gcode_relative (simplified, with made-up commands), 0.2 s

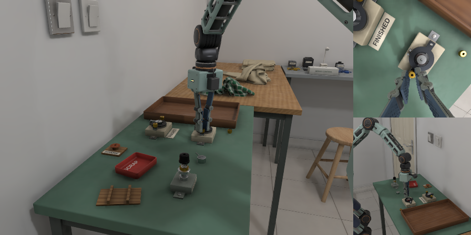R 490 -282 60, 1 1 -100, -54 -84 -1, 15. Camera 208 522 388, 40 -85 -34, -90 -43 1

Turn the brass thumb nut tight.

G91 G1 X-0.1 Y0.6 Z0.0 A0.1 B0.0 C-0.1 S29.9
